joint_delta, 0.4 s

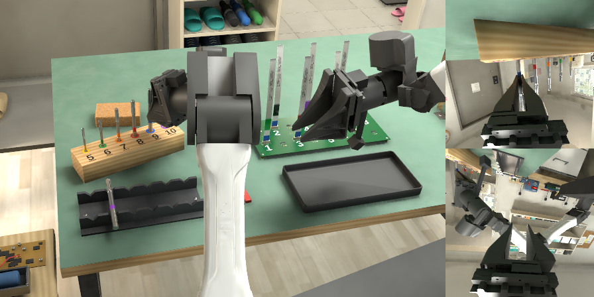R joints 22 11 131 -34 28 -22, 391 -11 169, 8 99 -15, -99 7 -10, 29. L joints 23 49 81 -8 138 24, 654 174 83, 81 46 -36, -49 87 1, 8. Camera -244 478 721, 71 -37 -60, -43 -90 5

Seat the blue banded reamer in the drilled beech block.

L500511512465505499492
